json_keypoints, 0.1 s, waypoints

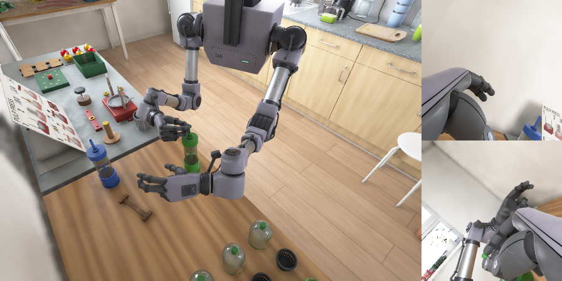R 477 0 226, -26 96 4, 96 26 14, 2, tips 15 38 124, 21 56 125, 5 53 124, -12 43 55, -28 40 51. L 682 16 221, -13 -96 -24, -92 21 -34, 84, tips 15 3 124, 25 -96 125, 5 -96 125, -11 -40 66, -27 -38 59. Base. Camera 981 344 762, -64 -32 -70, -45 89 0
{"right": {"points": [509.0, -115.9, 221.3, 467.0, -3.0, 224.5, 487.6, 2.5, 227.5], "thumb": [14.7, 38.1, 124.0], "index": [21.2, 55.8, 124.8], "middle": [5.0, 53.4, 124.1], "ring": [-11.8, 43.0, 55.4], "little": [-27.7, 39.8, 50.6]}, "left": {"points": [697.3, 131.9, 249.8, 634.1, 27.3, 203.4, 729.1, 5.6, 238.5], "thumb": [14.6, 2.7, 124.3], "index": [25.0, -95.9, 125.3], "middle": [5.0, -95.9, 125.4], "ring": [-11.3, -40.4, 66.4], "little": [-27.1, -37.9, 59.0]}, "base": [0.0, 0.0, 0.000]}

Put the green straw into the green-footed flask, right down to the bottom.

{"right": {"points": [509.1, -115.9, 216.2, 467.8, -2.8, 219.4, 486.9, 2.3, 222.1], "thumb": [15.8, 55.8, 117.3], "index": [20.7, 48.5, 121.6], "middle": [5.0, 42.6, 117.8], "ring": [-11.5, 41.8, 56.6], "little": [-27.5, 39.8, 50.5]}, "left": {"points": [697.7, 132.8, 250.8, 634.7, 28.2, 204.4, 729.4, 6.6, 239.4], "thumb": [14.7, 2.6, 124.3], "index": [25.3, -96.0, 125.3], "middle": [5.0, -95.3, 125.4], "ring": [-11.5, -40.4, 66.0], "little": [-27.5, -38.3, 58.4]}, "base": [0.0, 0.1, 0.000]}
